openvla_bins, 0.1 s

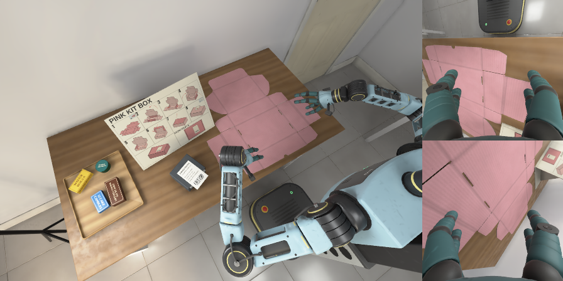R 457 -178 955, -68 13 72, -71 -35 -61, 112, tips 19 -66 131, 19 66 131, -19 66 131, -19 -66 131. L 149 92 820, 36 19 91, -80 57 19, 112, tips 19 66 131, 19 -66 131, -19 -66 131, -19 66 131. Base. Camera 898, 1 -42 -91

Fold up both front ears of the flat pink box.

140 137 124 127 130 105 255 128 128 128 128 128 128 128 128 128 128 128 128 128 128 128 128 128 128 255 128 128 128 128 128 128 128 128 128 128 128 128 128 128 128
